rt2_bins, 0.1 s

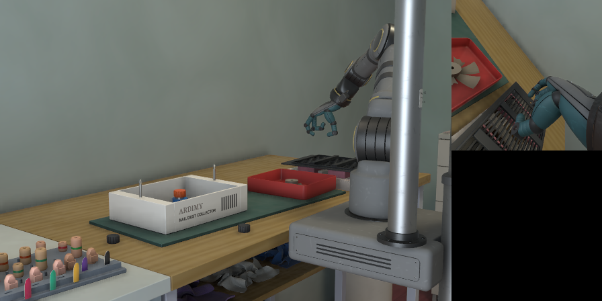R 420 -357 139, 0 1 -100, 99 10 0, 25, tips 13 13 91, 13 65 92, 5 37 62. Base. Camera -517 1225 385, 63 -76 -15, -77 -63 -1

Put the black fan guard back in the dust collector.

0 131 119 117 129 127 125 174 128 128 128 128 128 128 128 128 128 128 128 128
